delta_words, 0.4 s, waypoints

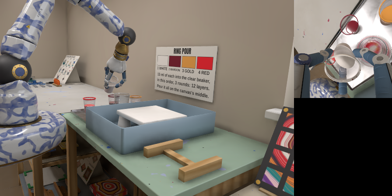R -169 137 1080, -33 85 42, 58 53 -61, 45, tips 0 -31 146, 26 16 146, -26 14 146. Base. Camera 290, 1 18 98, 100 -4 0

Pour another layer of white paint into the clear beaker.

R left 26 down 6 near 44 tipnear 12 ccw 7 tipright 11 close 14t500509497i489492496m510494496 B500500500
